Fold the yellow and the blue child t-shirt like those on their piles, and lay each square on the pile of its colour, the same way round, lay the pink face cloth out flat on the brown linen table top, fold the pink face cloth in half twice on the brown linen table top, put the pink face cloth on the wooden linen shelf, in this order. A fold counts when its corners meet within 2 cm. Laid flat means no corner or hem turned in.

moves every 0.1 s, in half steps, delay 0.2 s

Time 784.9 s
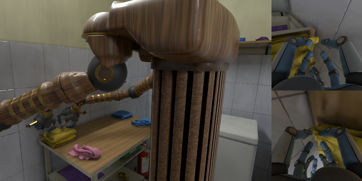C511 R361629552442577528491527404041t500469679i530500679m500530679r469500679e501562565 L335628526460577549409473468042t500531679i530500678m500469679r469500679e376557389

R525468483 L511470491
R532472480 L514474489
R541476478 L520478487
R551478477 L525480483e495490491
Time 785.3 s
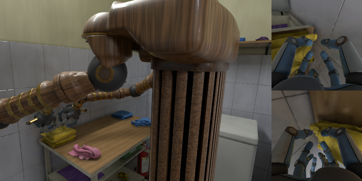C511 R366622549442577528491528404041t500469679i530500679m500530679r469500679e505560568 L338622525460577549409473468042t500531679i530500678m500469679r469500679e375554386

R555478477 L531480481
R559480478 L534482476
R562482479 L537484473
R560484483500498497500 L540486471
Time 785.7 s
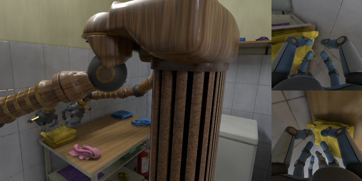C511 R377617544442576528491528404041t500469679i530500679m500530679r469500679e513561571 L343618521460577549409473468042t500531679i530500678m500469679r469500679e374553381

R560484488502496496500 L542486469
R561484493502494496500 L543484471
R563486496501492494500e545480521 L542484472
R565486502502492493500 L540482473497502502500
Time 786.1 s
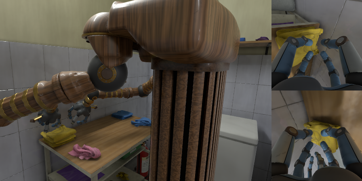C511 R390614540442577527493529404041t500469679i530500679m500530679r469500679e523561574 L352615515460577550409473468042t500531679i530500678m500469679r469500679e375554375

R566486509503492495500 L537482473497504505500
R566488512502494496500 L537482473497504505500
R565486515501494494500 L535480473497504505500
R565488518501494494500 L533480474497504505500
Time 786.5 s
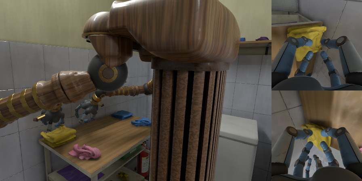C511 R405611541443578525500531405041t500469679i530500679m500530679r469500679e535557579 L360611509459577549409471470042t500531679i530500678m500469679r469500679e375554370

R562490520502494496500 L531482475495504504500e493482491
R559492522502494496500 L530482476495504504500
R557494524502494496500 L527482476497504505500
R551494523502494496500 L525484477498504504500
